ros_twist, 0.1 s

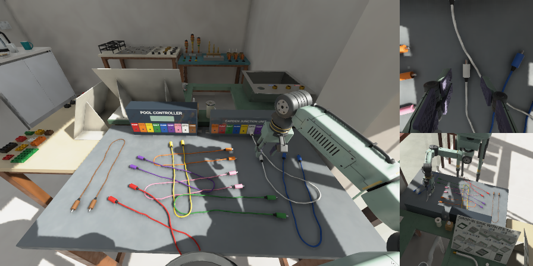R 682 -255 66, 19 -1 -98, -6 -100 0, 46. Base. Camera 242 2 516, 77 2 -63, 2 -100 0

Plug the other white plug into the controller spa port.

twist: {linear: {x: 0.000, y: 0.000, z: -0.060}, angular: {x: 0.00, y: 0.00, z: 0.00}}
gripper: {position: 0.027}
cmd_vel: {linear: {x: 0.000, y: 0.000}, angular: {z: 0.00}}
